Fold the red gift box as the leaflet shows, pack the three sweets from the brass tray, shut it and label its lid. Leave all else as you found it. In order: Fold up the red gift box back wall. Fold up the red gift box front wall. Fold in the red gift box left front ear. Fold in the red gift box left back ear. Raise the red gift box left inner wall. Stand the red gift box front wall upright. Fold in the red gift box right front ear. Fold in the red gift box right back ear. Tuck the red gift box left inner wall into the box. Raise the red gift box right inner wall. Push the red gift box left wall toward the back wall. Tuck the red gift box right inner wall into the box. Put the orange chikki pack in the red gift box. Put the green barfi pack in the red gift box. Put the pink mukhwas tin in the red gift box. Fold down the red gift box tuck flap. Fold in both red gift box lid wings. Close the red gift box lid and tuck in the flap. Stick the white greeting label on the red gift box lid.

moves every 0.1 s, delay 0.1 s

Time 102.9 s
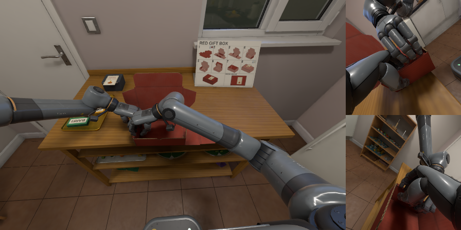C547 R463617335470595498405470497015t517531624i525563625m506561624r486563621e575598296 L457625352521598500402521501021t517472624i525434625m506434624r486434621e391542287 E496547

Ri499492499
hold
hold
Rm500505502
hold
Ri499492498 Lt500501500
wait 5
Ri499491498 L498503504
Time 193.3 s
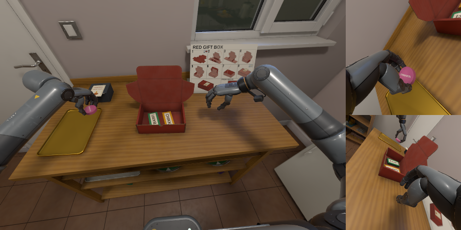C547 R551603363484599505407483533030t517524624i526570625m506570624r485571621e615578274 L404607364485599499469495405048t517486624i527420624m506422625r485428621e382580258 E496547

L535493496500517499500
L534494497500517499500
L534495498500518499500
L534495498500518499500
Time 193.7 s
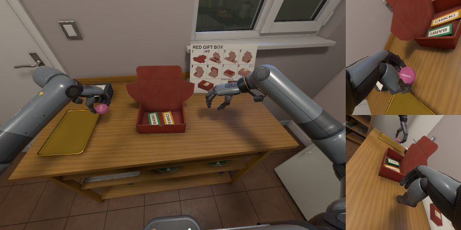C547 R551603363484599506407483533030t517524624i526570625m506570624r485571621e615578274 L419604362486599503445495416048t517486624i527420624m506422625r485428621e384581262 E496547

L534495499500517500500t502489499
L534497499499517500500
L535498500500517499500
L536499501500517499500
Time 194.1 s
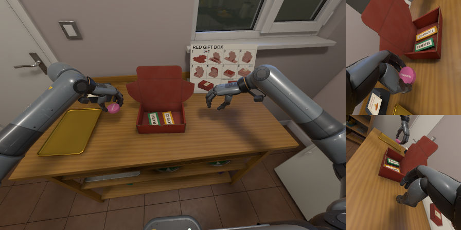C547 R551603363484599506407483533030t517524624i526570625m506570624r485571621e615578274 L434602362487599507425495434048t517487624i527420624m506423625r485428621e387581268 E496547

L537499501500517500500
L538501502500517500500
L542503504500517499500
L545505505500516499500
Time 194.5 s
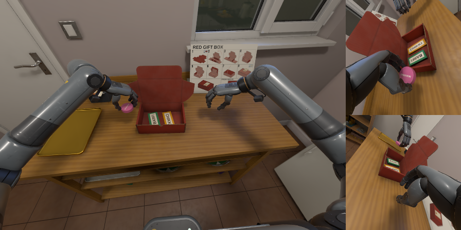C547 R551603363484599506407483533030t517524624i526570625m506570624r485571621e615578274 L451603363490599510410495456048t517487624i527420624m506423625r485428621e394582278 E496547

L546508507501514500500
L544511509501512500500
L535510508500508500500
L524508506500504500500
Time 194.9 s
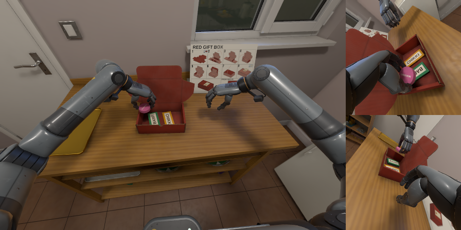C547 R551603363484599505407483533030t517524624i526570625m506570624r485571621e615578274 L471607366492599512403495475048t517487624i527420624m506423625r485428621e405583287 E496547

L512504503
L504501500501500499500
hold
hold
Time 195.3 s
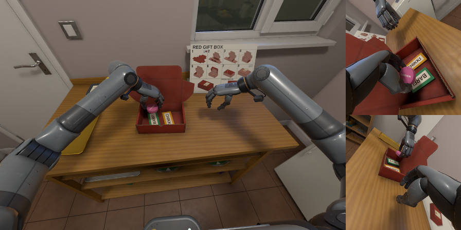C547 R551603363484599506407483533030t517524624i526570625m506570624r485571621e615578274 L476608367492599512403495477048t517487624i527420624m506423625r485428621e407583288 E496547

L499499500
hold
hold
L499499500
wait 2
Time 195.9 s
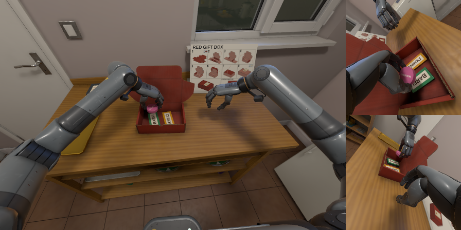C547 R551603363484599505407483533030t517524624i526570625m506570624r485571621e615578274 L476608367493599513403496477048t517487624i527420624m506423625r485428621e407583288 E496547

hold
L501509501
L501518501
L500527501
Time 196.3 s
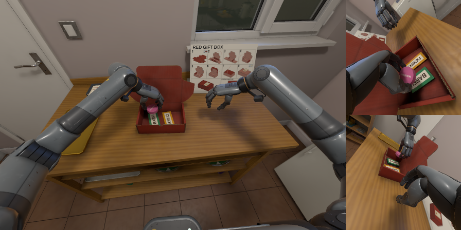C547 R551603363484599505407483533030t517524624i526570625m506570624r485571621e615578274 L476612368493599513403496477048t517487624i527420624m506423625r485428621e407585288 E496547

L500531500
L500527499
L500520499
L500515500
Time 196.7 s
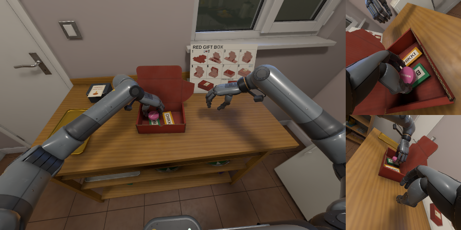C547 R551603363484599505407483533030t517524624i526570625m506570624r485571621e615578274 L476624368493599512403496477048t517487624i527420624m506423625r485428621e408589285 E496547

L500512500
L500507500
hold
L500500500
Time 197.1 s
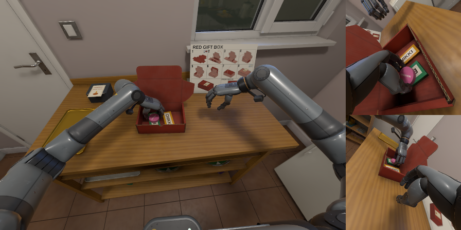C547 R551603363484599505407483533030t517524624i526570625m506570624r485571621e615578274 L476627368493599513403496477048t517487624i527420624m506423625r485428621e408590285 E496547

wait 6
L500502500
Lt500489499
L500502499
hold
L500502500
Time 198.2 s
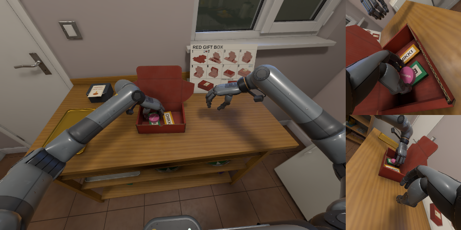C547 R551603363484599506407483533030t517524624i526570625m506570624r485571621e615578274 L476627368493599513403496477048t517486624i527420624m506423625r485428621e408590285 E496547

hold
Lt501491499i500505500m500503500
L500501500t500497500i500502500m500501500
L500500500t500501500i500499500m500499500r500499500
Lt500501500i500499500m500499500r500498500
Lt500502500i500498500m500498500r500497500
Lt500502500i500497500m500497500r500497500
Lt500505500i501494500m500493500r499493500
Lt500505500m500493500r499488500
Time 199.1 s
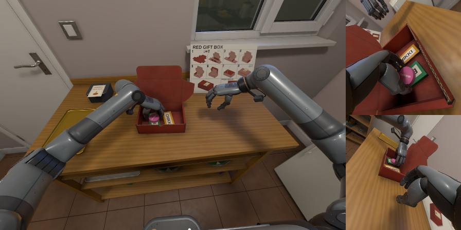C547 R551603363484599505407483533030t517524624i526570625m506570624r485571621e615578274 L476627368493599513403496477057t516490624i527416625m506418625r485423621e409590285 E496547

Li500497500
hold
hold
R491496501500499499500 L500488500t501500500
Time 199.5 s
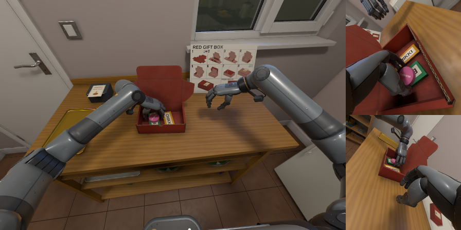C547 R551603363484599505407483533030t517524624i526570625m506570624r485571621e615578274 L476627368493599513403496477064t516494624i527413625m506413625r484413621e409590285 E496547

R480492502500496498500 L500476500
R468492502500492497500 L499463500
R460495503499488495500 L500455498500499500500t500497500i500503500m500503500r500503500
R457500503499486493500 L503452491500498500500t500491500i499509500m500509500r501509500
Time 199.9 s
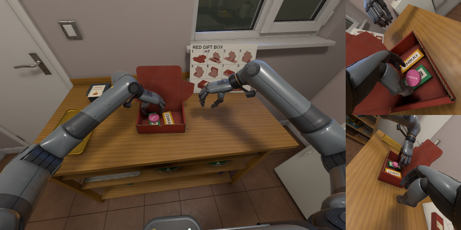C547 R538601364488599503403488522030t517524624i526570625m506570624r485571621e608578284 L476612367493599513403496477063t517493624i527414625m506414625r484414621e407585287 E496547

R458506503500486493500 L504453485500495499500t500488500i499512500m500512500r501512500
R459513502500487494500 L506454483500491498500t500489500i499512500m500512500r501512500
R461517501499488494500 L507455484501487497500t500490500i499511500m500511500r501510500
R470516500499492496500 L507459489501485497500t500492500i500505500m500506500r500505500
